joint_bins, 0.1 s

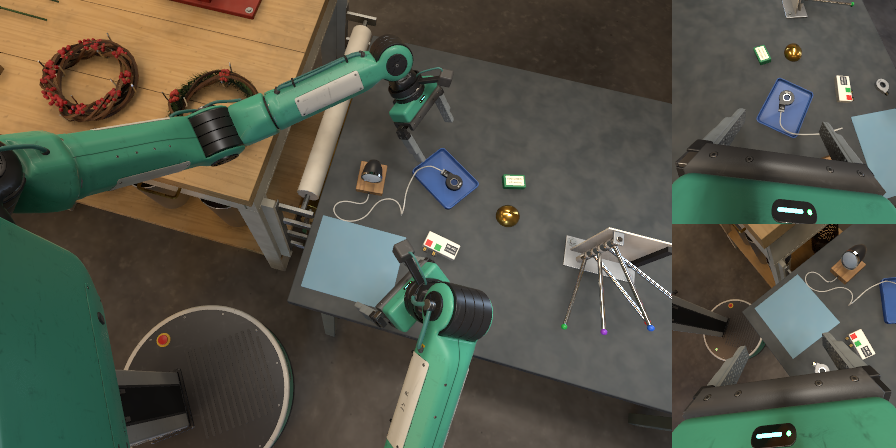R joints 52 18 -50 91 -102 97 -56, 567 2 1066, -22 46 -86, 91 42 -1, 110. L joints 46 20 -13 59 55 -79 125, 803 277 1004, 37 -52 -77, -82 -57 -1, 110. Torso joints 789. Camera 428 -118 1850, 12 31 -94, 94 -35 0

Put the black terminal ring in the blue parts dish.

done
